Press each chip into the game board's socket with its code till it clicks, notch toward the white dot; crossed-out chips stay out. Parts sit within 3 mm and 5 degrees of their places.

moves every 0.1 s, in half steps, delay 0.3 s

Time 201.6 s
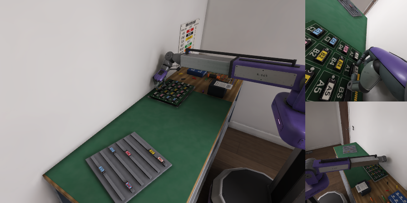C534 R517655526497600502431499427012t517525605i517570606m507533570r492529564l483531557e553602531

hold
R502498498
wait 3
R504502500500506500500
R504504498498510500500
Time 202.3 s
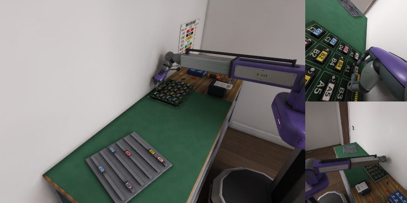C534 R517655526497600502431499427012t517525605i517570606m507533570r492529564l483531557e553602531

R504506498
R502506500
R502510500
R502512500
R502516500
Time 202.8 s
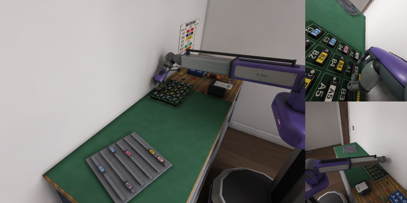C534 R517656525497600501428498430012t517525605i517570606m507533570r492529564l483531557e555604530

R502522500
hold
Rt502514495
R502518500
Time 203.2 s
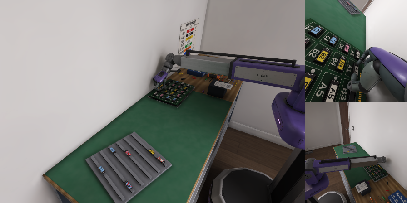C534 R517658526496600501428498430012t517525604i517571605m507533570r492529564l483531557e555605531

R502518500502500498500
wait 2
R502508498
R502500498t501511497i502488496
R502494498t500504499i500496499r500500499l501500500
R502486498t500500499i500501500r500500501l500500501
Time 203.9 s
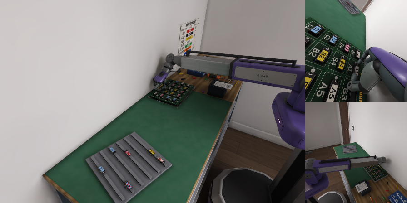C534 R517658526496600501428498431012t517525604i517571604m507533570r492529564l483531557e555605531

R501470490500496500500t500499499r499500500l500500501
R499458472500486502500t500498500i500502500m500500501r500500501
R494468432502464504500t500497501i500503500m500501508r500500505l500500502
R488484397504444504500m500502509r500499506l500501508
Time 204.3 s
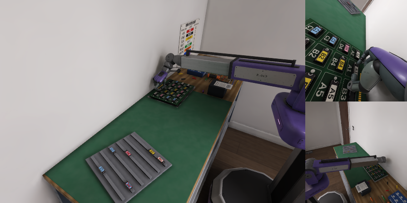C534 R517655525497600501429498430012t517525603i517571605m507533570r492529565l482530557e554602530

R484494375504434504500m500502509r499501509l500501506
R485496369502430504500m500502508r499502508l500501507
R485498369500428504500m500502507l500502504
R485498369500428504500r500502503l500501506
